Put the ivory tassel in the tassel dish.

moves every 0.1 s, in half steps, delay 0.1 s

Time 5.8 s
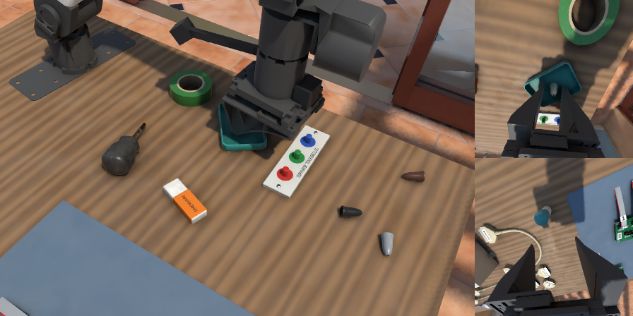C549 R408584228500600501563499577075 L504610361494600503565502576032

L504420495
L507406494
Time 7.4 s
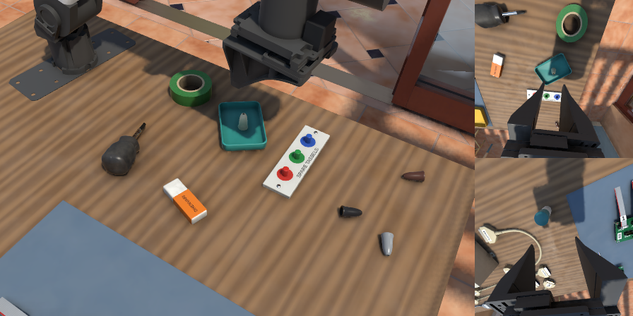C549 R408584228500600501563499577075 L505590361494600503565502576032

hold
hold
hold
hold
hold
hold
hold
hold
hold
hold
hold
hold
hold
hold
hold
hold
hold
hold
hold
hold
hold
hold
hold
hold
hold
hold
hold
hold
hold
hold
hold
hold
hold
hold
hold
hold
hold
hold
hold
hold
hold
hold
hold
hold
hold
hold
hold
L499490497
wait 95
done
